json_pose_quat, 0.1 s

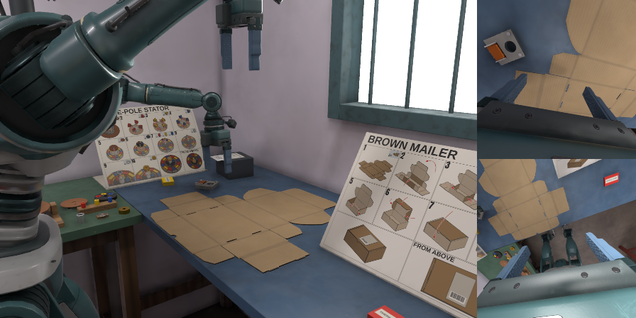R 412 -63 436, 0 0 -100, 0 -100 0, 110. L 521 315 107, 0 -12 -99, 15 -98 11, 110. Base. Camera 29 -802 451, 44 86 -25, 89 -46 -2
{"right": {"position": [0.412, -0.063, 0.436], "rotation": [0.000, -1.000, 0.000, 0.000], "gripper": 0.110}, "left": {"position": [0.521, 0.315, 0.107], "rotation": [0.058, 0.995, 0.075, -0.003], "gripper": 0.110}, "base": [0.000, 0.000, 0.000]}

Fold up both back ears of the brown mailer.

{"right": {"position": [0.412, -0.063, 0.435]}, "left": {"position": [0.526, 0.310, 0.108], "rotation": [0.047, 0.997, 0.066, 0.001]}}
